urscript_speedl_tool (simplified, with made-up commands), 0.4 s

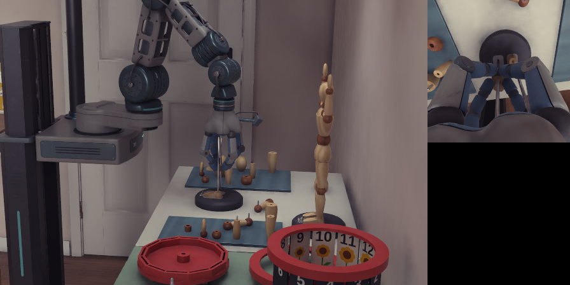R 33 521 1741, 0 100 0, -88 0 -47, 20, tips 0 -17 154, 14 0 153, 0 22 156, -24 0 157. Base. Camera 631, 0 25 97, 100 -1 0

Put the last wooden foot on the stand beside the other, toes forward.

speedl(in_tool([0.000, 0.000, 0.000, 0.00, 0.00, 0.00]), a=5)
rq_move(196)
set_thumb([0.000, -0.033, 0.008])
set_index([0.039, 0.000, 0.010])
set_middle([0.000, 0.044, 0.013])
set_ring([-0.037, 0.000, 0.012])
set_base([0.000, 0.000, 0.000])
